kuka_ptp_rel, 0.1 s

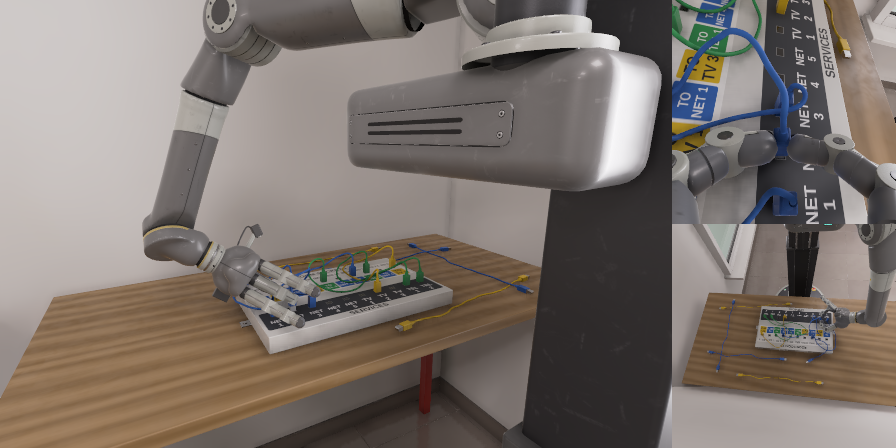R joints -29 82 7 77 -68 91 -143, 469 102 64, -22 -79 -57, -97 11 22, 6, tips 0 -17 157, 30 126 156, 0 12 158, -30 126 156. Torso joints 968. Base. Camera -217 405 404, 83 -50 -23, -52 -85 -1

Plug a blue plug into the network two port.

PTP_REL {A1 -1.06, A2 -0.12, A3 -0.40, A4 0.98, A5 -0.40, A6 -1.08, A7 4.01}
GRIP(0.0)
